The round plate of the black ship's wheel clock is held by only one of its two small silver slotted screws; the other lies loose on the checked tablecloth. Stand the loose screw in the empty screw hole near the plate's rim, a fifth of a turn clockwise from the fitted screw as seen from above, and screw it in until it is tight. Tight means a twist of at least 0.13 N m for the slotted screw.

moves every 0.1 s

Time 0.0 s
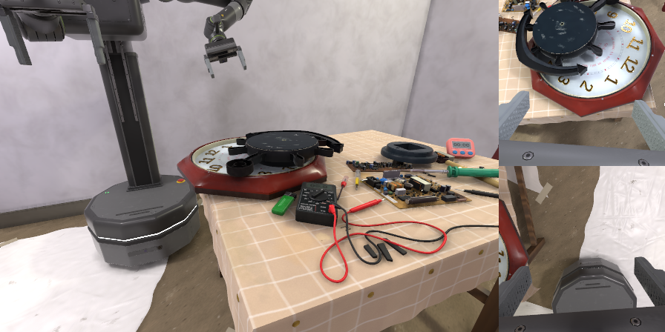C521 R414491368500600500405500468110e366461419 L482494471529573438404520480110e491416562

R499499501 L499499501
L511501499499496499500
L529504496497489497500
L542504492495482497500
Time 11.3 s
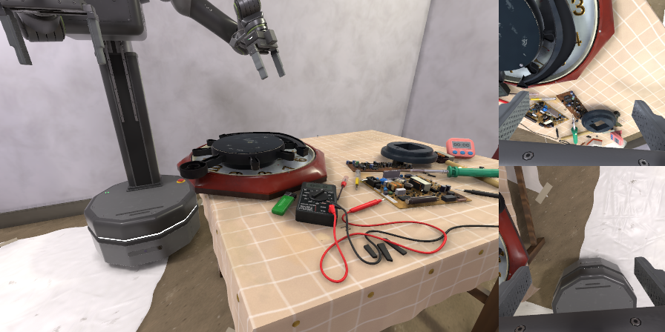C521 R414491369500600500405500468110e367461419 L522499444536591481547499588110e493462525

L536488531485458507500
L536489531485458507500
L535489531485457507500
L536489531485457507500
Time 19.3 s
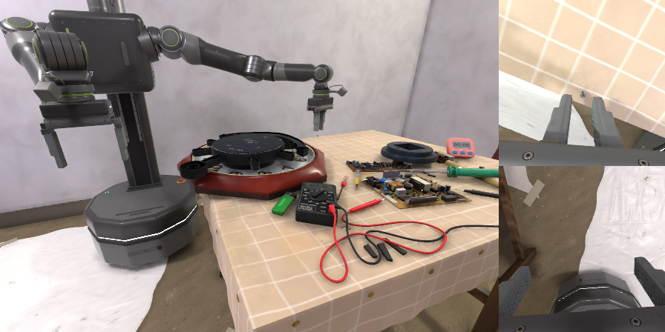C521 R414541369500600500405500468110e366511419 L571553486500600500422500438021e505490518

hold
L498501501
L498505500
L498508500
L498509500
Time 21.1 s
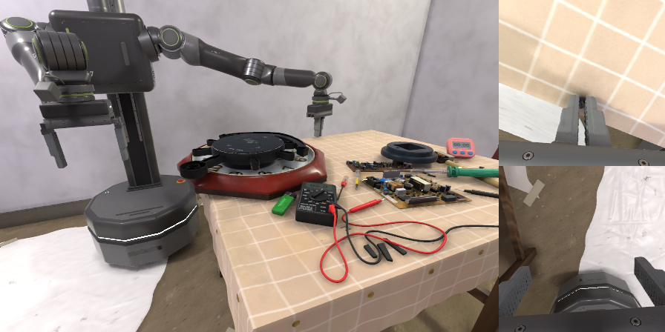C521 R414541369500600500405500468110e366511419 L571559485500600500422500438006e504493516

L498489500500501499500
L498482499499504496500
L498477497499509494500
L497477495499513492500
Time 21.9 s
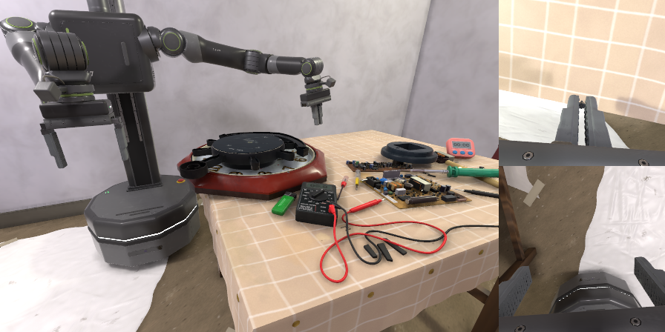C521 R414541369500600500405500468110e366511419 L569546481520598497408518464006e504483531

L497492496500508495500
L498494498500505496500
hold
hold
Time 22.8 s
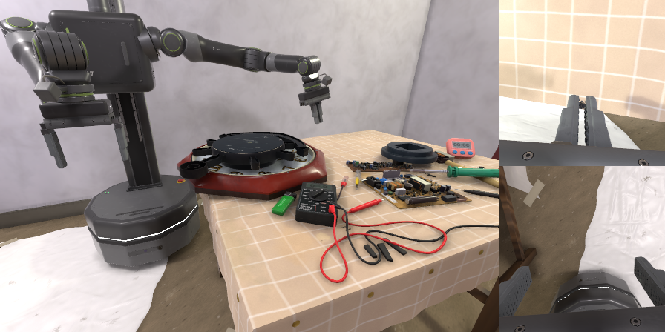C521 R414541369500600500405500468110e366511419 L569544480524597496407522470006e504480533

hold
hold
hold
L497495497500504498500
L494490493500508496500
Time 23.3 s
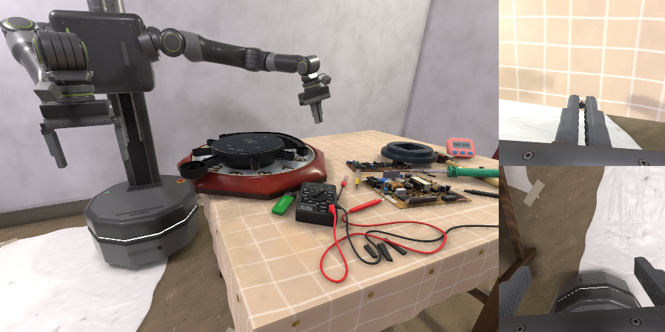C521 R414541369500600500405500468110e366511419 L569543479526597495406524474006e504480534

L491485488501511494500
L489482484501514492500
L486481480500515492500
L484480477500515492500
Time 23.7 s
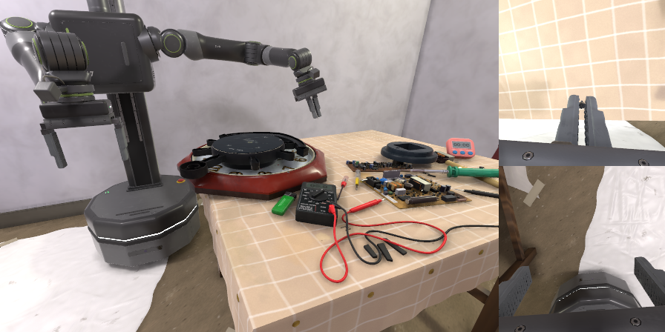C521 R414541369500600500405500468110e366511419 L564536470535593490406535494006e504473536

L480480471500515491500
L476481466500514492500
L474483463499512494500
L472487461498510495500
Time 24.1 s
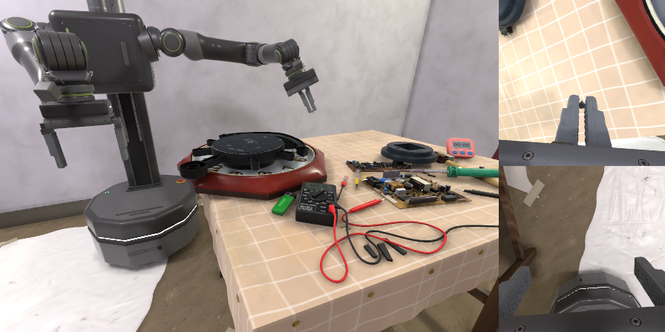C521 R413541369500600500405500468110e366511419 L554529454543589482411545512006e505475533

L470490460497507497500
L470493459496505499500
L470495459496503501500
L469496459496502502500
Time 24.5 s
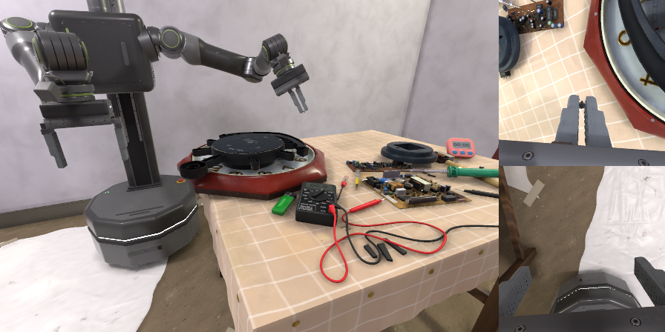C521 R414541369500600500405500468110e366511419 L542526435542587475413546515006e504491521

L468496458496501502500
L469497459497500503500
L469498459497500504500
L469499460497500505500
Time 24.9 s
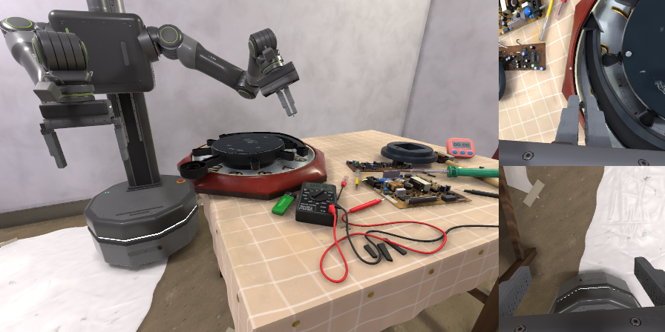C521 R414541368500600500405500468110e366511419 L530526416537588470410542514006e499506501

L469499460497499505500
L469499460497499505500
L468500460497498506500
L469500461498498507500
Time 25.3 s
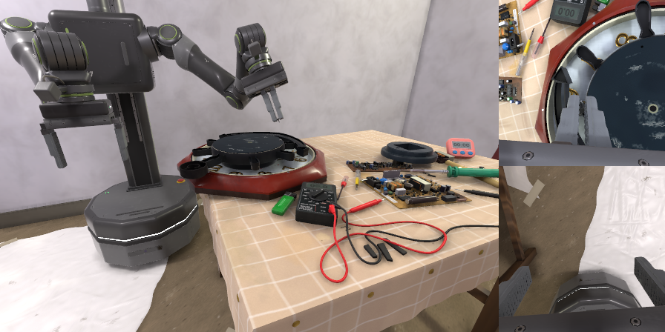C521 R414541369500600500405500468110e367511419 L517526397530590467407534510006e489514480

L475500469498499505500
L483499480499499503500
L491499491499499502500
hold
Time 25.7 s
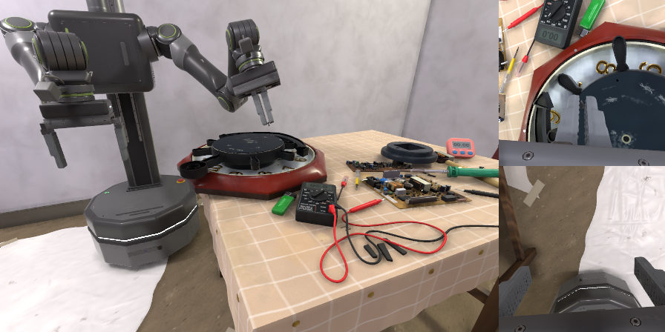C521 R414541369500600500405500468110e367511419 L511526389526590466405530508006e483514469

hold
hold
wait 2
L498501499502498502500
L495503497505496505500
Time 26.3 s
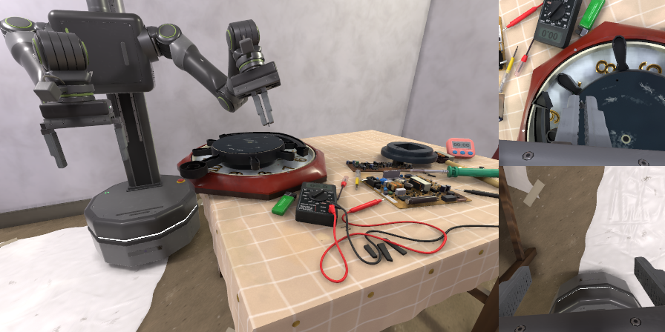C521 R414541369500600500405500468110e367511419 L511527389525591467405529507006e483514468

L492504495507495508500
L491504494509493509500
L490505494509492509500
L490506494509492508500
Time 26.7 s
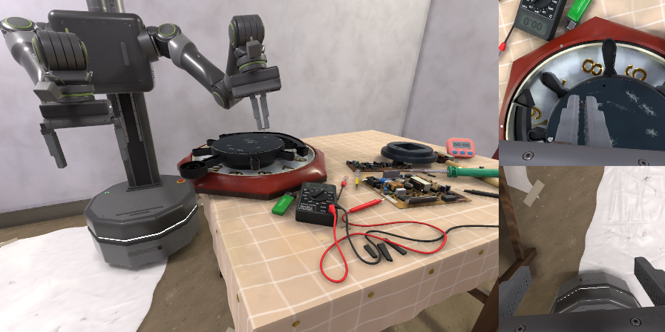C521 R414541368500600500405500468110e367511419 L508529386515597481401515500006e480510459

L490507495510493508500
L490508495510493508500
L491508495508493507500
L493507497506495505500
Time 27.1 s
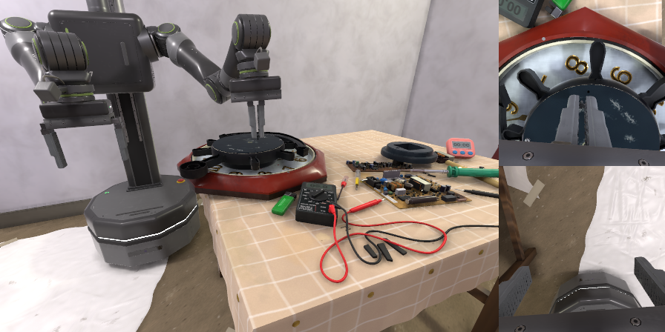C521 R414541368500600500405500468110e367511419 L504533383503600495401503490006e477504450

L495506499504497503500
L497505499502498501500
L498503500
L499500501500500500500
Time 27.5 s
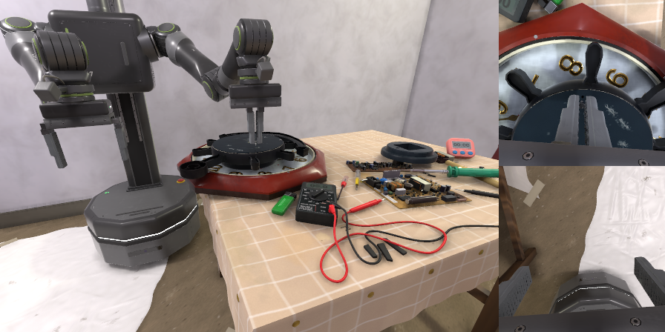C521 R414541369500600500405500468110e367511419 L503536383500600499401500487006e475503447

hold
hold
L499502501
L498505501
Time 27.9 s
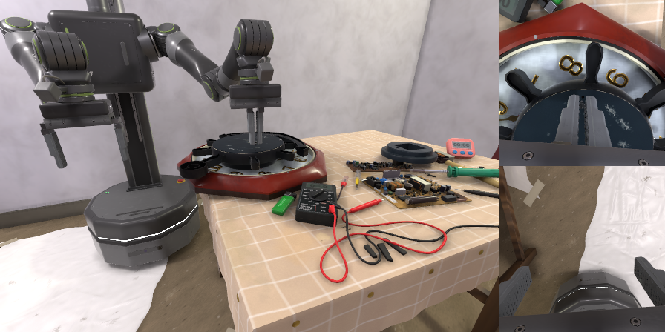C521 R414541369500600500405500468110e367511419 L503537383500600499401500487006e475503448

L498505501
L499504501
L499503501
L499502501
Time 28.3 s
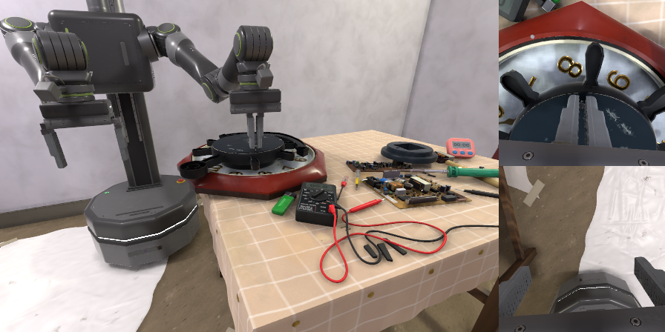C521 R414541369500600500405500468110e367511419 L503539383500600499401500487006e475504448

L499501501
L499501501500503500500
L499500501500519499500
L498499501500537499500
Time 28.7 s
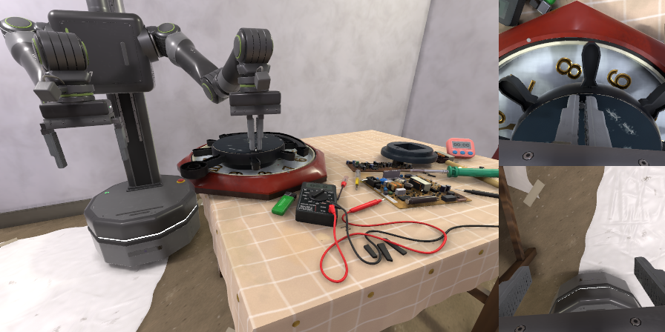C521 R414541369500600500405500468110e367511419 L503540383500600500400500499006e475504448

L499499501500545500500
L499499501500542500500
L499498501500526500500
hold
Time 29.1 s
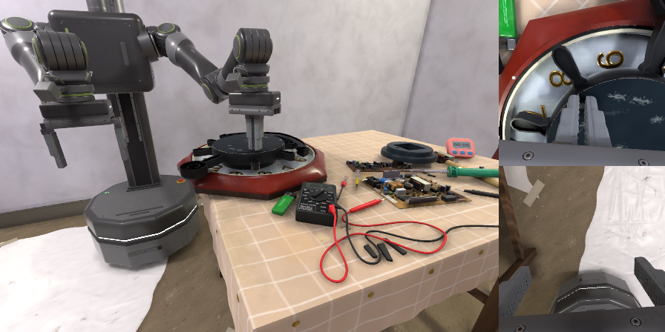C521 R414541369500600500405500468110e367511419 L503540383500600500415500553006e475504448

L499499500500502500500
hold
hold
L499499501500502500500
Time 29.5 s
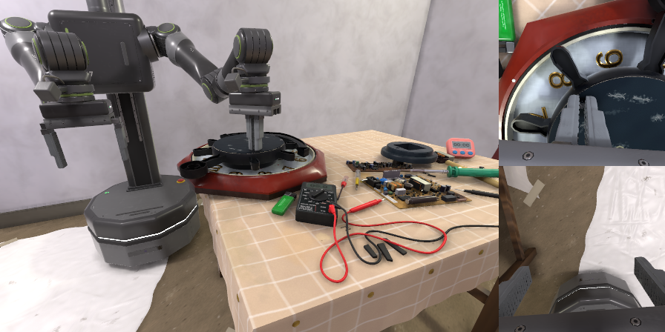C521 R414541369500600500405500468110e367511419 L503540383500600500416500554006e474504448

L499499501500512500500
L499499501500521500500
L499500501500523500500
L499500501500519500500
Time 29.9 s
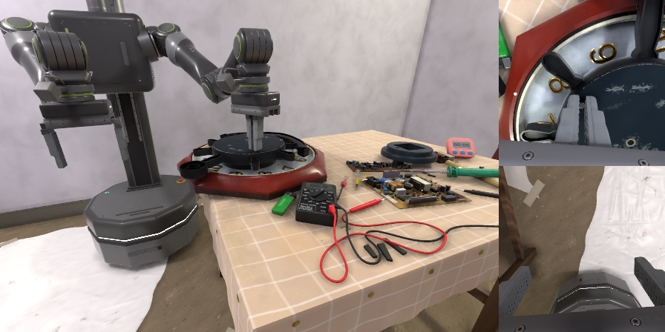C521 R414541369500600500405500468110e367511419 L503540383500600500432500573006e474504448

L499499501500511500500
hold
hold
hold
L499498501500500499518
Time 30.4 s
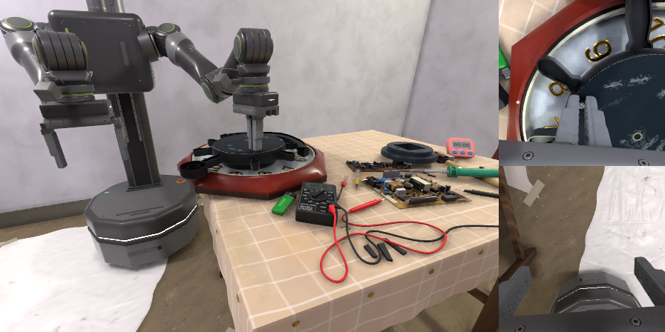C521 R414541369500600500405500468110e367511419 L503540383500600500439500580006e475504448

hold
hold
hold
hold
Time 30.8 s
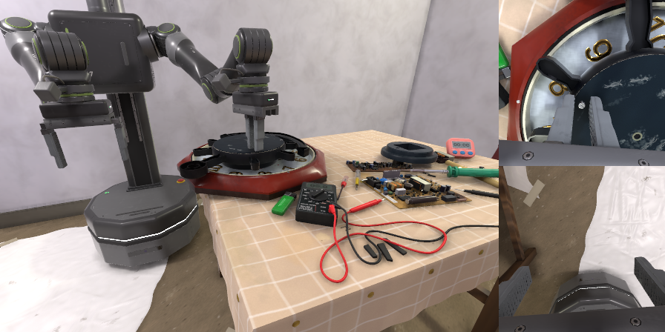C521 R414541368500600500405500468110e367511419 L503540383500600500439500580023e474504448

hold
L500497501
L501488501499499500500
L505478501498496499500
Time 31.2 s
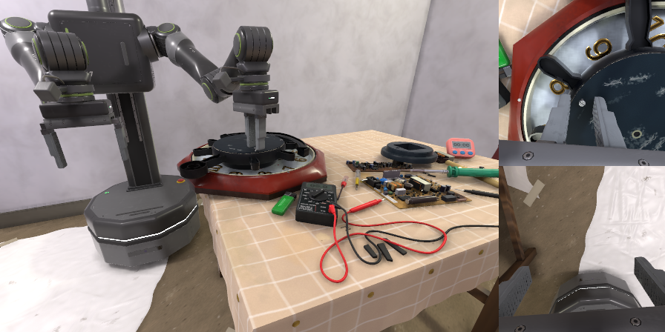C521 R414541368500600500405500468110e367511419 L503538383500600500439501579024e475504448

L515471500494490496500
L525469499491485494500
L531474499489482493500
L533480499487481493500
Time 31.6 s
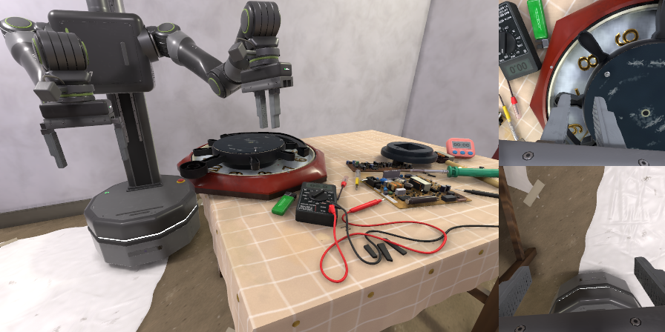C521 R414541369500600500405500468110e367511419 L513526382510599489425515564024e481500451

L534485499486480494500
L535487499486480496476
L536488499486480497500
L536489499486479498500
